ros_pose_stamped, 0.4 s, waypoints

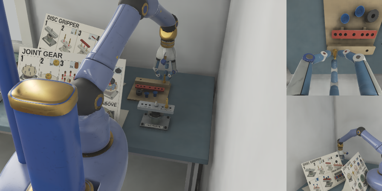R 607 -163 65, 0 1 -100, 49 87 0, 21, tips 0 -19 147, 16 9 146, -16 9 147. Base. Camera -718 -334 860, 81 16 -56, 21 -98 2
pose: {position: {x: 0.6065, y: -0.1627, z: 0.0655}, orientation: {x: -0.255, y: -0.967, z: -0.002, w: 0.003}}
gripper: {position: 0.0214}
thumb: {thumb_x: 0.0000, thumb_y: -0.0187, thumb_z: 0.1467}
index: {index_x: 0.0162, index_y: 0.0094, index_z: 0.1462}
middle: {middle_x: -0.0162, middle_y: 0.0094, middle_z: 0.1466}
base: {forward: 0.0000, left: 0.0000, turn_left: 0.000}

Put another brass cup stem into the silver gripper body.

pose: {position: {x: 0.6062, y: -0.1621, z: 0.0515}, orientation: {x: -0.255, y: -0.967, z: -0.002, w: 0.001}}
gripper: {position: 0.0219}
thumb: {thumb_x: 0.0000, thumb_y: -0.0185, thumb_z: 0.1467}
index: {index_x: 0.0162, index_y: 0.0095, index_z: 0.1462}
middle: {middle_x: -0.0164, middle_y: 0.0093, middle_z: 0.1466}
base: {forward: 0.0001, left: 0.0001, turn_left: 0.000}
